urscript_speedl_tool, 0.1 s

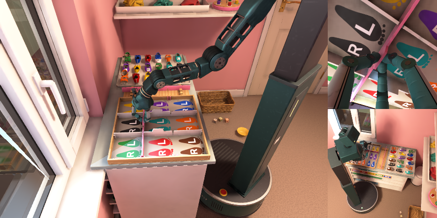R -101 705 751, -2 100 0, 100 2 5, 1, tips 0 -13 152, 5 3 152, -6 3 150. Base. Camera 758, 0 65 76, 100 1 0

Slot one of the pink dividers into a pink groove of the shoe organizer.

speedl(in_tool([0.000, 0.000, 0.000, 0.00, 0.00, 0.00]), a=5)
rq_move(251)
set_thumb([0.000, -0.011, 0.003])
set_index([0.000, 0.000, 0.000])
set_middle([0.000, 0.000, 0.000])
set_base([0.000, 0.000, 0.00])
